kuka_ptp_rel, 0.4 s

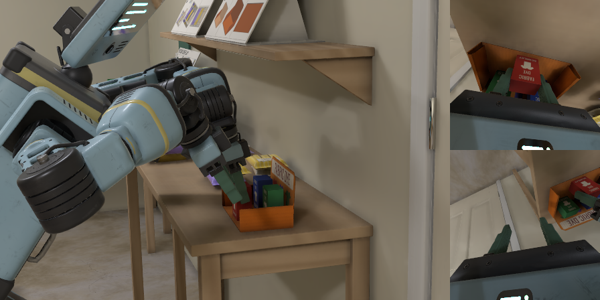R joints -5 89 65 142 90 -79 59, 414 -333 129, 52 16 -84, 5 98 21, 60. L joints 139 -4 -96 88 88 -84 90, 488 -113 55, 26 -2 -96, 4 100 0, 49. Torso joints 270. Base. Camera 116 -1609 461, 22 96 -20, 97 -23 -3

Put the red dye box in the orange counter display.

L: PTP_REL {A1 0.13, A2 0.07, A3 0.17, A4 0.15, A5 0.04, A6 -0.14, A7 0.06}
L: GRIP(65.2)
